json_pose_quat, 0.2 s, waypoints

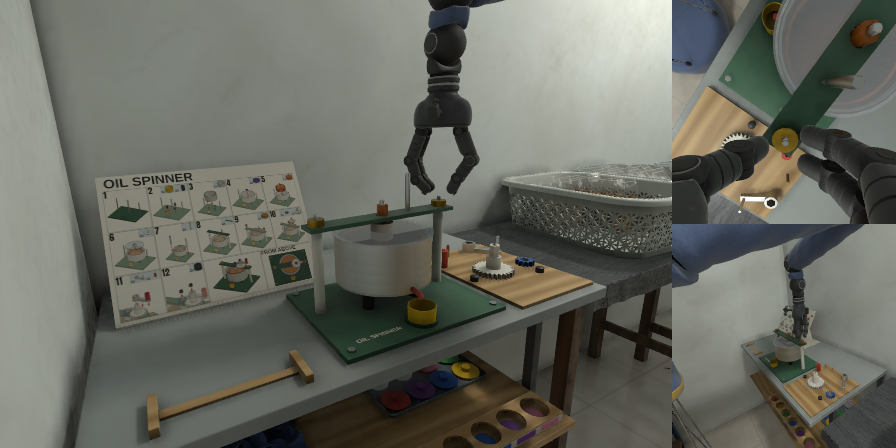R 714 -226 223, 0 1 -100, 98 19 1, 28, tips 0 -26 177, 15 25 178, -15 25 178. Base. Camera 348 505 353, 65 -72 -25, -75 -66 -4
{"arm": {"position": [0.714, -0.226, 0.223], "rotation": [0.001, -0.638, -0.770, -0.004], "gripper": 0.028, "thumb": [0.000, -0.026, 0.177], "index": [0.015, 0.025, 0.178], "middle": [-0.015, 0.025, 0.178]}, "base": [0.000, 0.000, 0.000]}

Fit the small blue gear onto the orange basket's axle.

{"arm": {"position": [0.713, -0.226, 0.223], "gripper": 0.067, "thumb": [0.000, -0.052, 0.183], "index": [0.015, 0.054, 0.184], "middle": [-0.015, 0.055, 0.184]}}
